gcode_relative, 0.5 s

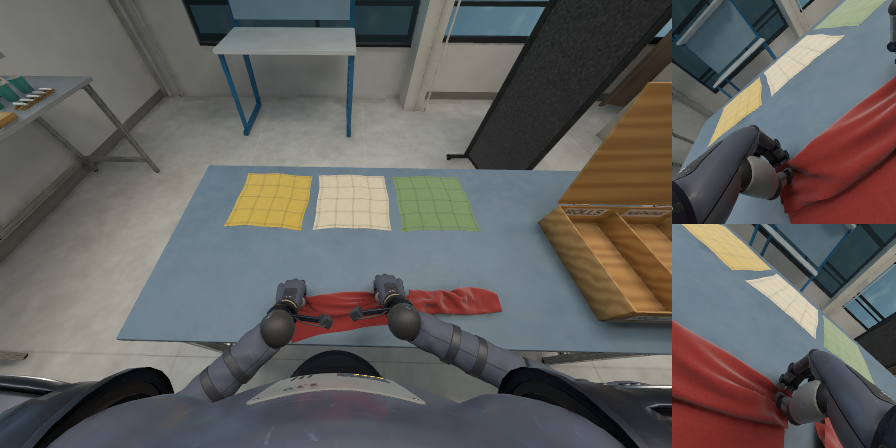R 352 -133 19, 7 0 -100, 100 -1 7, 0, tips 16 42 122, 21 56 125, 4 55 124, -13 52 122, -27 54 109. L 337 106 20, 7 0 -100, -100 1 -7, 0, tips 16 -43 122, 21 -56 125, 4 -54 124, -12 -51 122, -28 -53 109. Base. Head 0 54. Camera 123 0 716, 58 0 -81, 0 -100 0

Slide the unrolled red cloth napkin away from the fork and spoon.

T1 G91 G1 X30.5 Y-1.3 Z3.5 A0.0 B1.7 C0.0 S0.6
T2 G91 G1 X31.3 Y-0.1 Z2.2 A0.0 B1.8 C-0.3 S0.0
T2 M100 (thumb) 0.1 -0.8 -1.0
T2 M100 (little) 0.9 0.9 0.0
